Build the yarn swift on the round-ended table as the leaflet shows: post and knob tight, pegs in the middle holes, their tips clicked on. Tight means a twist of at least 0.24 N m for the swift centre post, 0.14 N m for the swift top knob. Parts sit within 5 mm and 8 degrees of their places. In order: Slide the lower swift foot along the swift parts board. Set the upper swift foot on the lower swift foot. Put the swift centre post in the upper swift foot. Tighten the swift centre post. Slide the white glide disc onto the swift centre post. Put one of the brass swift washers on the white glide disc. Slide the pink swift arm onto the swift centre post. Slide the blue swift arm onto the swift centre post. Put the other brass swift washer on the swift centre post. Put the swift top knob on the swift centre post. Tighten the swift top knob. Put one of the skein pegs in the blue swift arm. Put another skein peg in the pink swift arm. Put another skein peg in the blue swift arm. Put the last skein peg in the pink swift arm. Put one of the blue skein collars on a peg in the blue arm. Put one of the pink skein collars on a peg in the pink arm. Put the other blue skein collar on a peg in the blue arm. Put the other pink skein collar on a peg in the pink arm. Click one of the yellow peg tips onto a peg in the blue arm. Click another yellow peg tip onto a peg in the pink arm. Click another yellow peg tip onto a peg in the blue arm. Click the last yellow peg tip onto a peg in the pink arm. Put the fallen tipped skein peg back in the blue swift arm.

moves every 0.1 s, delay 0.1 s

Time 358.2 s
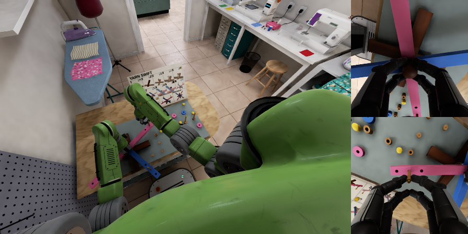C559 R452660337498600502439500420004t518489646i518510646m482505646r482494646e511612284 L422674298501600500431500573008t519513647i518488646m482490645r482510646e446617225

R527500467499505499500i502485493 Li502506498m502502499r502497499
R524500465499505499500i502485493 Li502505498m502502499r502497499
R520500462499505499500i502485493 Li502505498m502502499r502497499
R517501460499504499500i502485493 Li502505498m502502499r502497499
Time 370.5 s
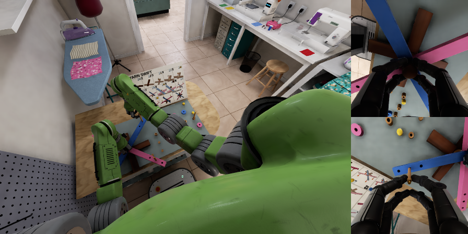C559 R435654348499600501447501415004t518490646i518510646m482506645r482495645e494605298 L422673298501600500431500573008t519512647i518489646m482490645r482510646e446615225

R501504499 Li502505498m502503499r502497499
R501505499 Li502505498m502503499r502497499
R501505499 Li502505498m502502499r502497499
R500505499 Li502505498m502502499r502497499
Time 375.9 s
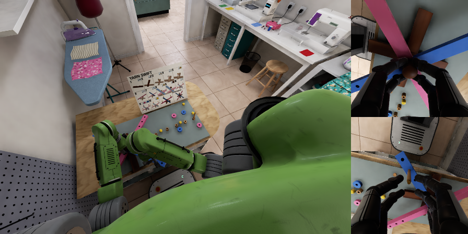C559 R465656284499600502423500437022t518481646i518519646m482519646r482481646e536617262 L422674299501600500431500573007t518512646i518489646m482490645r482509646e445617226

R523485530 Li502507497m502504498r502495498
R531495540e511489494 Li502507497m502504498r502495498e500501500
R533501544500500500500e508493493 Li502507497m502504498r502495498
R534505546e503499495 Li502506498m502503499r502496499
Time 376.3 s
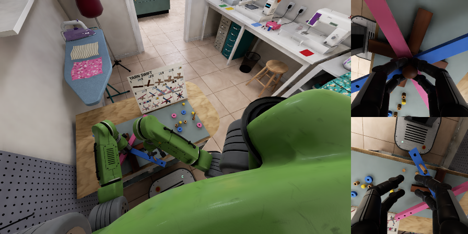C559 R475651297499600501423500437021t518481646i518519646m482519646r482481646e540613260 L421674299501600500431500573008t518513647i518489646m482491645r482510646e445618226

R534505546 Li502506498m502503499r502496498
R534505546 Lt500497498i502505498m502502499r502496498
R535504546501500499500 Lt500497499i502505498m502502499r502497499
R535505546e490502512 Li502505498m502502499r502497499
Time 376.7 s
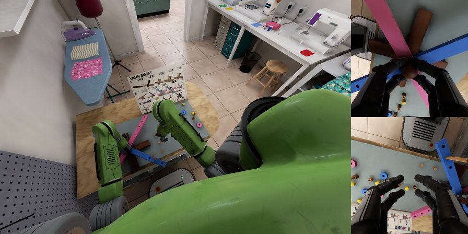C559 R489653316498600500423499437021t518481646i518519646m482519646r482481646e538613261 L421674299501600500431500573008t519513646i518489646m482490645r482510646e445618226

R535505545e490505516 Lt499496499i502508497m502504499r502495498e500498500
R535505545e491503520 Li502508497m502505498r502494498
R535504546501500499500 Li502507497m502504498r502495498
R536505545 Li502506498m502503499r502496499
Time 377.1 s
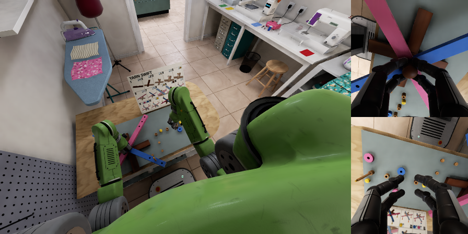C559 R503655335499600500423499437021t518481646i518519646m482519646r482481646e534613269 L421674299501600500431500573008t519512647i518489646m482490645r482510646e445617226

R537505544 Li502506498m502503499r502496499
R537505544e499495531 Lt499497499i502505498m502502499r502497499e500501500
R537506543 Li502505498m502502499r502497499
R535512539 Li502505498m502502499r502497499
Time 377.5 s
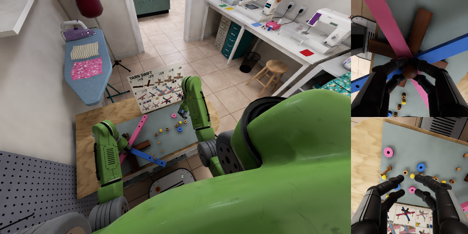C559 R518658354499600500423499437021t518481646i518519646m482519646r482481646e533612282 L421674299501600500431500573008t518513647i518489646m482490645r482510646e445617226

R530518534501500499500 Li502505498m502502499r502497499
R520521523 Li502505498m502502499r502497499
R511519512 Li502505498m502502499r502497499
R504513504501500500500 Li502505498m502502500r502497499
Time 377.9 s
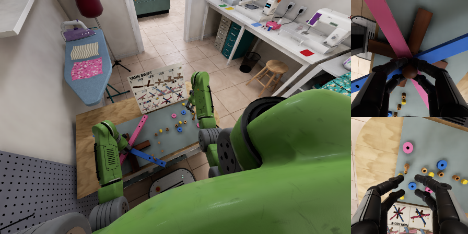C559 R529665366500600499423499437021t518481646i518519646m482519646r482481646e535614290 L421674298501600500431500573008t518512647i518488646m482490645r482510646e445617225

R501506501 Li502506498m502503500r502496499
Li502506498m502503499r502496499
Li502506498m502503499r502496499
R501500499 Li502505498m502502499r502497499
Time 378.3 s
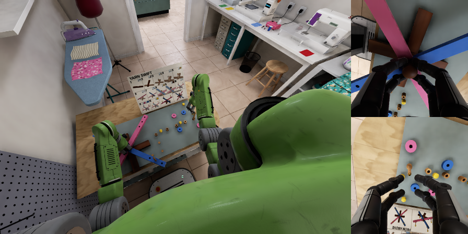C559 R529668367499600500423500437021t518481646i518519646m482519646r482481646e535615290 L421674298501600500431500573008t518513647i518489646m482490646r482510647e445617225

Li502505498m502502499r502497498
R500501499 Lt500498499i501504499m501501500r501498499
R500508498 Li501504499m501501500r501498499
R500516497 Li502505498m501502499r501497499
R501519497 Lt499497499i502505498m502503499r502496499
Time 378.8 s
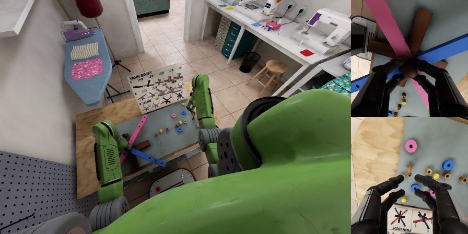C559 R529670366500600500423500437021t518481646i518519646m482519646r482481646e535617290 L421674298501600500431500573009t519513647i518488647m482490646r482510646e445617225

R501515499 Li502506498m502503499r502496499
R500509499 Lt499496498i502506497m502503498r502495498
R500504499 Li502506497m502503498r502496498
Li502506498m502503499r502496499
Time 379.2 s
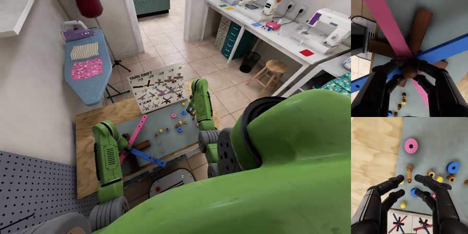C559 R529676366500600500423499437021t518481646i518519646m482519646r482481646e535619289 L421674298501600500431500573008t519513646i518489646m482490645r482510646e445617225

Lt499495498i502508497m502505498r502494497
Lt499493497i502512495m502509496r502491496
Li502512495m502509496r502490496
Rt500502500i500498500m500498500r500502500 Li502511496m502508497r502491497
Rt500505500i500496500m500496500r500504500 Li502511495m502508496r502491496
Ri500495500m500496500r500504500 Li502511496m502508497r502490496
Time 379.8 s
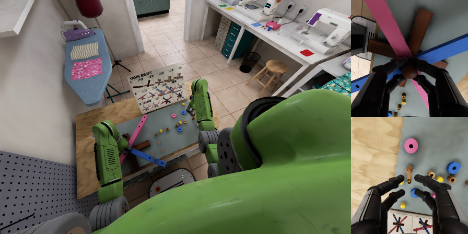C559 R530676366500600500423500437017t518484646i518517646m482517646r482483646e535619289 L421674298501600500431500573007t518512646i518489646m482491645r482509646e445617225

Rt500505500i500495500m500496500r500504500 Li503511496m502508497r502491496
Rt500505500i500495500m500496500r500504500 Li503511495m502508497r503491496
Rt500505500i500495500m500496500r500504500 Li503511496m503508497r503491497
Rt500505500i500495500m500496500r500504500 Lt499494498i503511496m503508497r503491497
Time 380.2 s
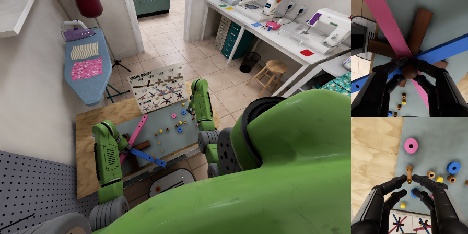C559 R530676366500600500423500437007t518489647i518512647m482513646r482488646e535619289 L422674298501600500431500573007t518512646i518490646m482491645r482509646e445617225

Rt500499500i500500499m500496500r500504500 Lt499495498i503509496m503506497r503493497
R500500499i500500499m500496500r500504500 Li503508496m503505498r503494497
Rm500495500r500505500 Lt499496499i502506497m502503499r502496498
Rm500495500r500505500 Li502506498m502503499r502496498
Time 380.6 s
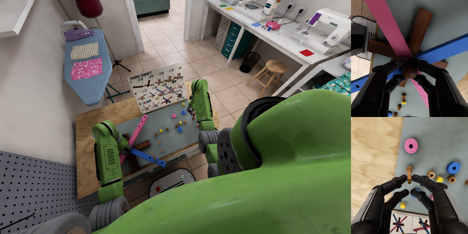C559 R530676366500600500423500437008t518488647i518512647m482508646r482492646e535619289 L421674298501600500431500573007t518512646i518489646m482491645r482510646e445617225

Rt500504499i500496499m500497499r500503499 Li502507498m502504499r502495499
Rt500509497i500490496m500492495r500509495 Li502507497m502504498r502495498
Rt500512495i500484493m500486492r500514492 Li502506498m502503499r502496499
Rt500512495i500483492m500485492r500515492 Lt500497499i502505498m502502499r502497499
R500497499t500511495 Li502505498m502502499r502497499
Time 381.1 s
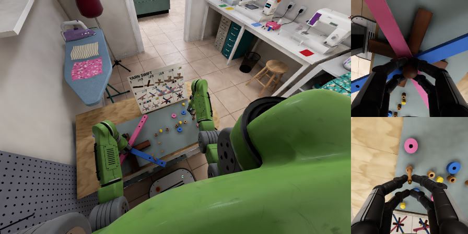C559 R529676366500600500423500437004t518491646i518511646m482506645r482495645e535619289 L421674298501600500431500573008t518513647i518489646m482490645r482510646e445617225

R499486499 Li502505498m502502499r502497499
R495476498 Li502505498m502502499r502497499
R478475495500498499500 Li502505498m502502499r502497499
R460481492500496499500 Li502505498m502502499r502497499
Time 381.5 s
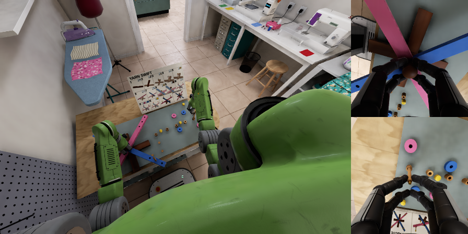C559 R528670365500600500423500437004t518491646i518511646m482506645r482495645e534616289 L421674298501600500431500573008t519513647i518489646m482490645r482510646e445617225

R449486490500495500500 Li502505498m502502499r502497498
R446489490500495500500 Li502505498m502502499r502497498
R445490490500495500500 Li502505498m502502499r502497499
R445490489499495501500 Li502505498m502502499r502497499
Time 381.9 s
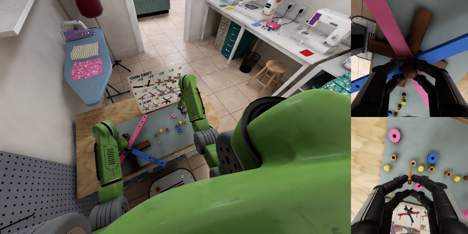C559 R507665362501600501427501431004t518491646i518511646m482506645r482495645e527615289 L422674299501600500431500573008t519512647i518489646m482490645r482510646e445617225

R446489489500495501500 Li502505498m502503499r502496499
R446490489500494501500 Li502506498m502503499r502496499
R445490489500494501500 Li502506498m502503499r502496499
R445490490500495501500 Li502505498m502502499r502496499
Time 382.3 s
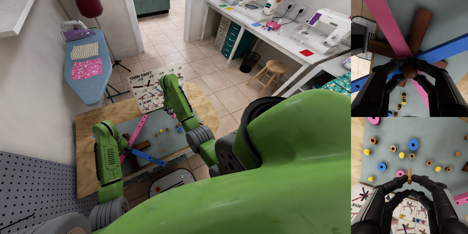C559 R484661357501600500433501426004t518491646i518511646m482506645r482495645e519613292 L422674298501600500431500573008t519513647i518489646m482490645r482510646e445617225

R445490490500495501500 Li502505498m502502499r502497498
R446490489500495501500 Li502505498m502502499r502497498
R446489489500495501500 Li502505498m502502500r502497499
R446490490500495501500 Li502505498m502502500r502497499
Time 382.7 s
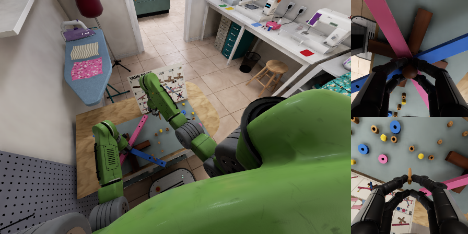C559 R461657353501600500439501421004t518491646i518511646m482506645r482495645e507609295 L422674298501600500431500573008t519512647i518489646m482490645r482510646e446617225

R448491490500495501500 Li502505498m502503499r502497499
R452493491500495501500e470483507 Li502505498m502502499r502497499e500501501
R463496493500496501500 Li502505498m502502499r502497499
R475499495501497501500 Li502505498m502502499r502497499
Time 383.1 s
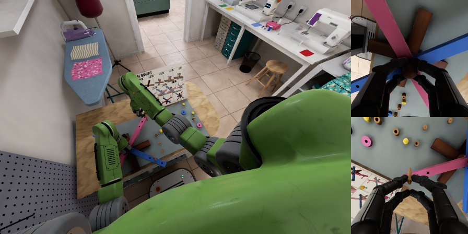C559 R439654349501600500445501417004t518491646i518511646m482506645r482495645e495602299 L422674298501600500431500573008t519512647i518489646m482490645r482510646e446618225

R488501497 Li502506498m502503499r502496499
R495500499 Li502506498m502504499r502496499
Li502506498m502504499r502496499
R501500500500500501500 Li502505498m502502499r502497499
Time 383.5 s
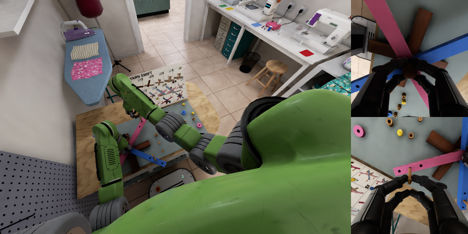C559 R434654348501600501446501416004t518491646i518511646m482506645r482495645e492602299 L422674298501600500431500573008t519512647i518489646m482490645r482510646e446618225

R501500499 Li502505498m502502499r502497499
Li502505498m502502499r502497499
Li502505498m502502499r502497499
R502502499501500501500 Li502505498m502502499r502497499
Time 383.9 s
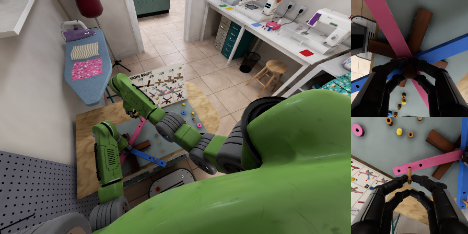C559 R434654348500600501446501416004t518491646i518511646m482506645r482495645e493602299 L422674298501600500431500573008t519512647i518489646m482490645r482510646e446618225

R503504498 Li502504498m502502499r502497499
Li502505498m502502499r502497499
Li502505498m502502499r502497498
Li502505498m502502499r502497498
Li502505498m502502499r502497499
Li502505498m502503499r502497499
R501500500 Li502506498m502504499r502496499
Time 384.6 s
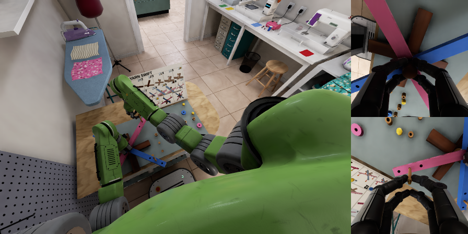C559 R435656348500600501446501416004t518491646i518511646m482506645r482495645e494604298 L422674298501600500431500573008t519512647i518489646m482490645r482510646e446618225

R501502500 Li502506498m502503499r502496499
R501503500 Li502506498m502503499r502496499
R501504500 Lt499496498i502506497m502504498r502495498
R501504500 Lt499497499i502505499m502502500r502497499
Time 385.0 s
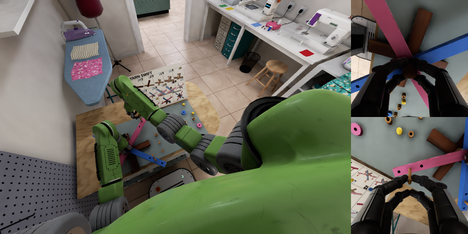C559 R435657348500600501446501416004t518491646i518511646m482506645r482495645e494604298 L422674298501600500431500573008t519512646i518489646m482490645r482510646e446618225

R501504499 Li502505499m502502500r502497499
R501504499 Li502505498m502503499r502497499
R501505499 Li502505498m502503499r502497499
R501505499 Li502505498m502503499r502497499
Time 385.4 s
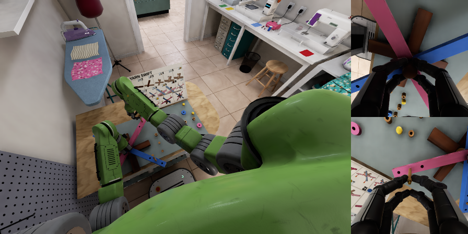C559 R435659348500600501446501416004t518491646i518511646m482506645r482495645e494605298 L422674298501600500431500573008t518512647i518489646m482490646r482510646e446618225

R501505499 Li502505498m502502499r502497499
Li502505498m502502499r502497499
Li502504498m502502499r502497499
R500499499 Lt500498499i502504498m501502499r502497499
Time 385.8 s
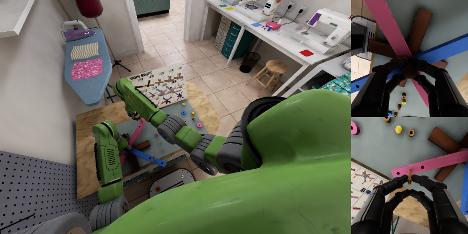C559 R435661348500600501446501416004t518491646i518511646m482506645r482495645e494606298 L422674298501600500431500573008t518512647i518489646m482490645r482510646e446618225

Li502504498m501502499r502497499
Rt500508496i500488495m500489495r500511495 Lt499497499i502505498m502502499r502497499
Rt500503499i500496499m500496499r500504499 Lt499497499i502505499m502502499r502497499
Rt500499500i500501500m500501500r500499500 Li502505499m502503499r502496499
Rt500499500i500501500m500501500r500499500 Li502506498m502503499r502496499
Rt500498499i500502499m500502499r500498499 Li502505498m502503499r502497499
Rt500498500i500502500m500502500r500498500 Li502505498m502503499r502497499
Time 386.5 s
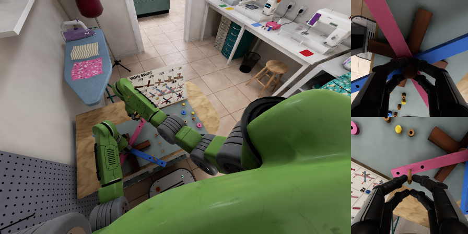C559 R435661348500600501446501416009t518488646i518513646m482508646r482492646e494606298 L422674298501600500431500573008t518512647i518489646m482490645r482510647e446618225

Rt500495500i500506500m500507500r500493500 Li502505498m502503499r502497498
Rt500492501i500508501m500510501r500489501 Li502505498m502502499r502497498
Rt500493500i500505500m500509500 Li502505498m502502499r502497499
Rm500506501r500493501 Li502505498m502503499r502497499
Li502505498m502503499r502497499
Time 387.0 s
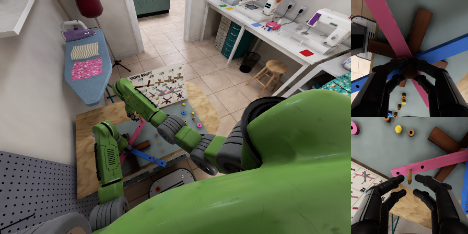C559 R435661348500600501446501416023t518480647i518520646m482517646r482483646e494606298 L422674298501600500431500573008t518512647i518489646m482490645r482510646e446618225

Li502505498m502503499r502497499
R501496499t500496500i500504500m500505500r500496500 Li502505498m502503499r502497499
R501485499t500494500i500506501m500507500r500494500 Li502505498m502502499r502497499
R504474499501501500500 Li502505498m502502499r502497499
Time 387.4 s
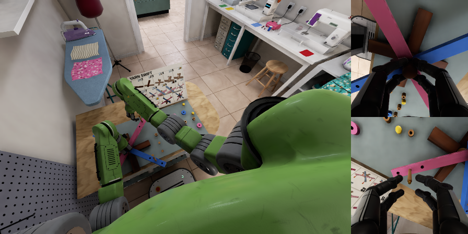C559 R435658348499600501446501416030t518476647i518523646m482523647r482478647e494605298 L422674298501600500431500573008t518512647i518489646m482490645r482510646e446618225

R514466498500503500500i500503500 Li502505498m502503499r502497499
R526469496500505500500r500498500 Li502505498m502503499r502497499
R539485494499506500500 Li502505498m502503499r502497499
R549503493499506499500 Li502505498m502503499r502497499
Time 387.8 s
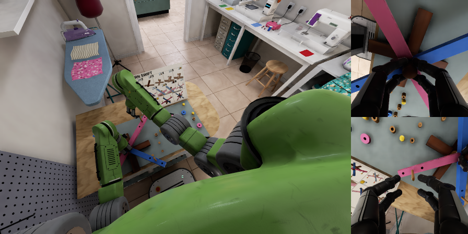C559 R444647347499600502441501419036t518474647i518526646m482526647r482474647e500603295 L422674298501600500431501573008t518512647i518489646m482490645r482510646e446618225

R553512493499506499500 Li502505498m502503499r502496499
R553515493499507499500 Li502505498m502503499r502496499
R553516493499507499500 Li502505498m502503499r502496499
R553516493499507499500 Li502505498m502502499r502497499
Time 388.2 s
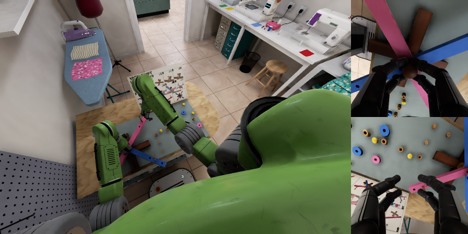C559 R466653344499600502434500425036t518474647i518526646m482526647r482474647e515611287 L422674298501600500431500573008t518512647i518489646m482490645r482510646e445618225

R552515493499507499500 Li502505498m502502499r502497499
R552516492500507499500 Li502505498m502502499r502497498
R552519493500506499500 Li502505498m502502499r502497498
R549523493499506499500 Li502505498m502502499r502497499
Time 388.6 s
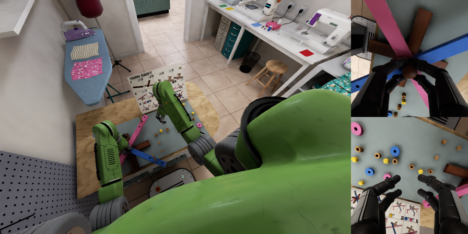C559 R487660342499600501427500432036t518474647i518526646m482526647r482474647e527616277 L422674299501600500431500573008t518512647i518489646m482490645r482510646e445618225

R544530494499507499500 Li502506498m502503499r502496499
R537537494500507499500 Li502506498m502504499r502496499
R528541496500506499500 Li502506498m502503499r502496499
R518540497500506499500 Li502506498m502503499r502496499
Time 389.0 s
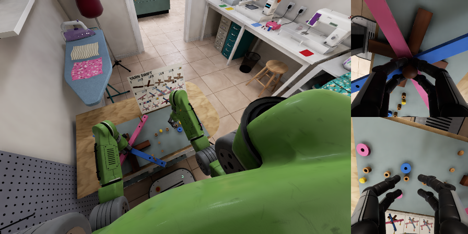C559 R502674340499600500421500439036t518474647i518526646m482526647r482474647e533623270 L421674299501600500431500573008t518513647i518489646m482490645r482510646e445618226

R509531498500505499500 Li502505498m502502499r502496499
R503521499500503500500 Li502505498m502502499r502497498
R501511499 Li502505498m502502499r502497498
R501505499 Li502505498m502502499r502497499
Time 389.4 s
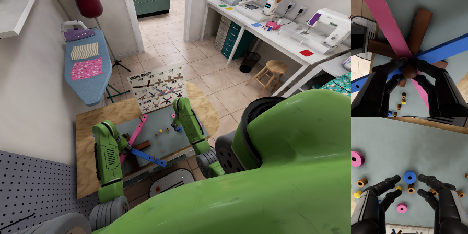C559 R505684340500600500418500443036t518474647i518526646m482526647r482474647e534627269 L421674299501600500431500573008t518513647i518489646m482490645r482510646e445618226

Li502505498m502502499r502497499
Li502505498m502503499r502496499
Li502505498m502503499r502496499
Li502505498m502503499r502496499
R500503499 Li502505498m502502499r502497499
R499512499 Li502505499m502502500r502497499
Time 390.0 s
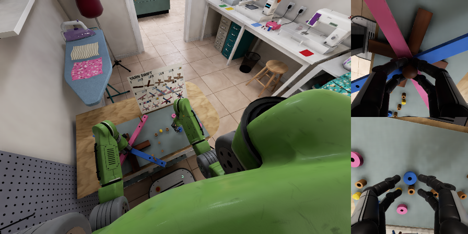C559 R505685340500600500418500443036t518474647i518526646m482526647r482474647e534627268 L421674299501600500431500573008t518513647i518489646m482490645r482510646e445618226

R499520499 Li502505499m502502500r502497499
R500521499 Li502505498m502502499r502497499
R500516499501500500500 Li502505498m502502499r502497499
R500509499 Li502505498m502502499r502497499
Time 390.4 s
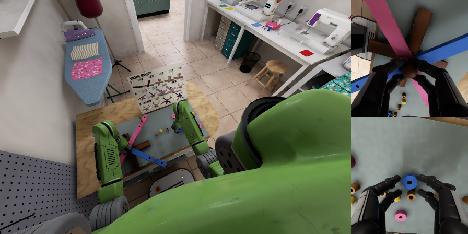C559 R504693340500600500418500443036t518474647i518526646m482526647r482474647e534629268 L421674299501600500431500573008t518513647i518489647m482490645r482510646e445618226

R500504499 Li502505498m502502499r502497499
Li502505498m502502499r502497499
Li502505498m502502499r502497499
Li502505498m502502499r502497499
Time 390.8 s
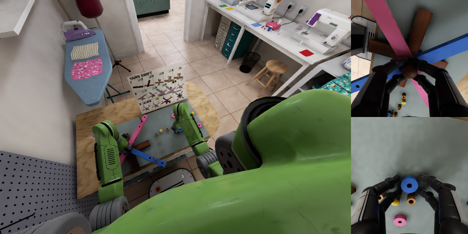C559 R504694340500600501418500443036t518474647i518526646m482526647r482474647e534630268 L421674299501600500431500573008t518513647i518489646m482490645r482510646e445618226

Li502505498m502502499r502497499
Rt500504500i500496500m500496500r500504500 Li502505498m502502500r502497499
Rt500505500i500495500m500495500r500506500 Li502505498m502502500r502497499
Rt500505500m500495500 Li502505498m502502499r502497499
Rt500505500i500495500m500494500r500506500 Li502505498m502502499r502497499
Rt500505500i500495500m500494500r500506500 Li502505498m502502499r502497499
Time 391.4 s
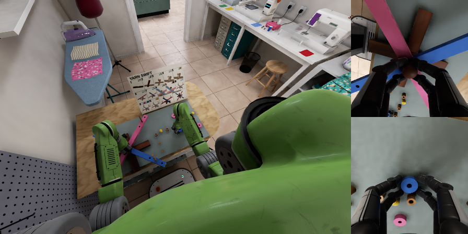C559 R504694339500600501418500443025t518480646i518520646m482522647r482480647e534630268 L422674299501600500431500573008t518513647i518489646m482490645r482510646e445618226

Rt500505500m500494500r500506500 Li502505498m502502499r502497499
Rt500505500i500495500m500494499r500506499 Li502505498m502502499r502497499
Rt500499500i500501500m500493499r500500499 Li502505498m502502499r502497499
Rt500503499i500494498m500493498r500506498 Li502505498m502502499r502497499
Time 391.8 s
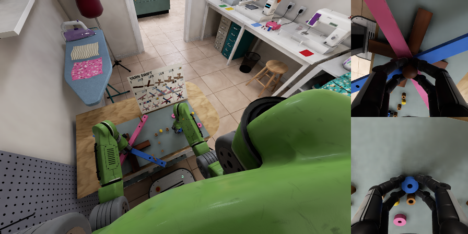C559 R504694340500600500418500443018t518484647i518518647m482518647r482483647e534630268 L421674299501600500431500573008t518513647i518489646m482490645r482510646e445618226

Rt500507497i500488495m500488495r500513495 Li502505498m502502499r502497499
Rt500512495i500483493m500483493r500519492 Li502505498m502502499r502497499
Rm500485494 Li502505498m502502500r502497499
Rr500517493 Li502505498m502502500r502497499
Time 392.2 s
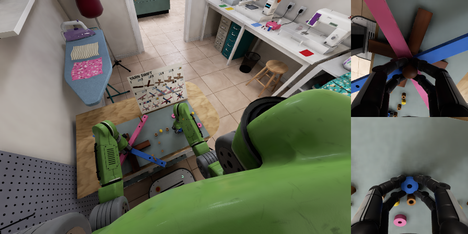C559 R504694339500600500418500443013t519486645i518516646m482515646r482485646e534630268 L421674299501600500431500573008t518513647i518489646m482490645r482510646e445618226

Rr500516494 Li502505498m502502499r502497499
Li502505498m502503499r502497499
R500496499 Li502505498m502502499r502497499
R500485499500501500500 Li502505498m502502499r502497499
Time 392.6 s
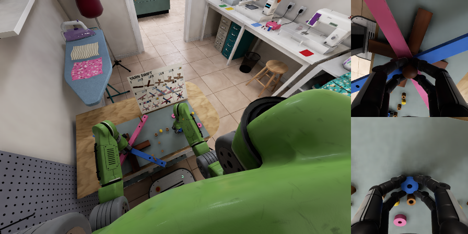C559 R504694339500600500418500443013t519487645i518516646m482515646r482485646e534629268 L421674299501600500431500573008t518513647i518489646m482490645r482510646e445618226

R499472497 Li502505498m502502499r502497499
R495460494 Li502505498m502502499r502497499
R491454488 Li502505498m502502499r502497499
R485453481 Li502505498m502502499r502497499
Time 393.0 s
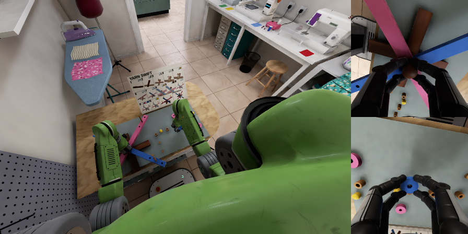C559 R503679337500600501417500444013t519487645i518516646m482515646r482485646e534626267 L421674299501600500431500573008t518513647i518489646m482490645r482510646e445618226

R480457474 Li502505498m502502499r502497499
R475464468 Li502505498m502502499r502497498
R471472464 Li502505498m502502499r502497498
R469477461 Li502505498m502502499r502497499
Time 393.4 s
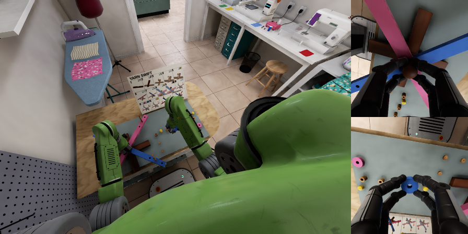C559 R493664325500600501417501444013t519487645i518516646m482515646r482485646e536621263 L421674299501600500431500573008t518513647i518489646m482490645r482510646e445618226

R468480459 Li502505498m502503499r502496499
R468481458 Li502506498m502503499r502496499
R468481458 Li502506498m502503499r502496499
R468482458 Li502506498m502503500r502496499
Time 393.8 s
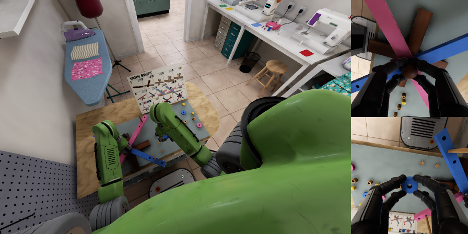C559 R479656308500600501417501444013t519487645i518516646m482515646r482485646e537618262 L421674299501600500431500573008t518513647i518489646m482490645r482510646e445618226

R468483459 Li502505498m502503500r502496499
R469486460 Li502505498m502502499r502497499
R472490464 Li502505498m502502499r502497499
R480498474 Li502505498m502502499r502497499
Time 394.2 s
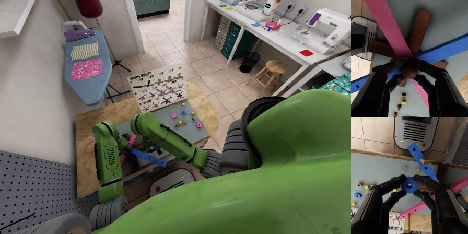C559 R467650292500600501417501444013t519487645i518516645m482515646r482485646e533615264 L422674299501600500431500573008t518513647i518489646m482490645r482510647e445618226

R488504484 Li502505498m502502499r502497499
R494505491 Li502505498m502502499r502497499
Li502505498m502502499r502497499
R500500498t498508497i501485495m501486495r501516494 Li502505498m502502499r502497499
